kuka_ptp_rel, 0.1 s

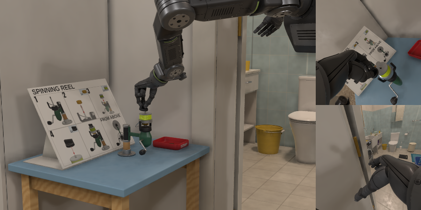R joints 134 34 -132 139 -136 75 2, 491 -103 460, 59 47 -66, 64 -77 2, 81, tips 13 -10 103, 18 89 104, 3 90 105, -11 90 102, -24 88 86. L joints 74 78 -111 109 7 -43 95, 497 412 201, 22 10 -97, -94 -24 -24, 3, tips 13 -33 103, 20 -49 104, 5 -49 104, -9 -35 48, -18 -35 43. Torso joints 849. Base. Camera -831 1138 437, 85 -50 -16, -51 -86 0

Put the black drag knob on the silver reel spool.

R: PTP_REL {A1 0.02, A2 0.00, A3 0.01, A4 0.06, A5 0.01, A6 0.04, A7 0.03}
L: PTP_REL {A1 1.42, A2 -1.16, A3 -0.54, A4 -2.02, A5 6.72, A6 0.98, A7 -5.00}
L: GRIP(0.0)
